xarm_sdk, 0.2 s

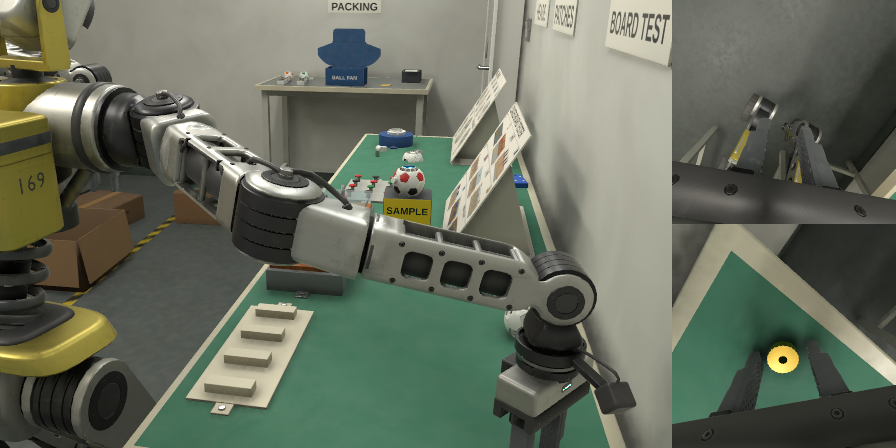R -75 -739 816, 0 0 -100, -86 50 0, 46. L 326 130 939, 0 0 -100, 32 -95 0, 30. Base. Camera -682 -717 1291, 89 31 -33, 33 -94 0
right.set_servo_cartesian([-75.0, -738.9, 815.6, 179.9, 0.1, -120.3])
right.set_gripper_position(353)
left.set_servo_cartesian([325.7, 129.8, 939.2, 179.9, 0.0, 18.5])
left.set_gripper_position(231)
base.move(0.0, 0.0, 0.0)

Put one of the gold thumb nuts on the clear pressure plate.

right.set_servo_cartesian([-75.0, -738.8, 816.3, 179.9, 0.1, -120.3])
right.set_gripper_position(158)
left.set_servo_cartesian([325.7, 129.8, 939.1, 179.8, 0.0, 18.5])
base.move(0.1, 0.0, 0.0)
